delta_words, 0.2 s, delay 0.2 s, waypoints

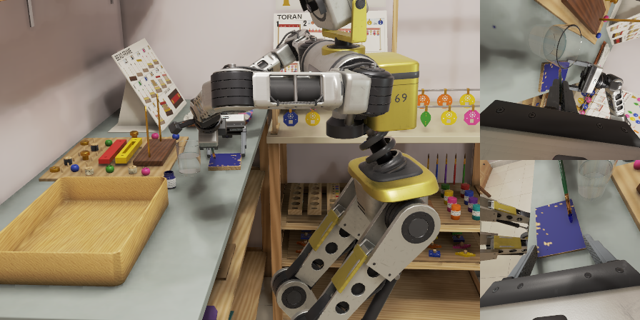R -63 574 1850, -3 67 -74, -100 0 3, 89. L -97 498 1709, 0 64 77, 2 -77 64, 5. Base. Camera 591, -1 31 95, 100 4 0

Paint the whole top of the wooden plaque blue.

R up 1 close 10 L left 5 down 3 near 28 tipright 1 close 5 B500500500
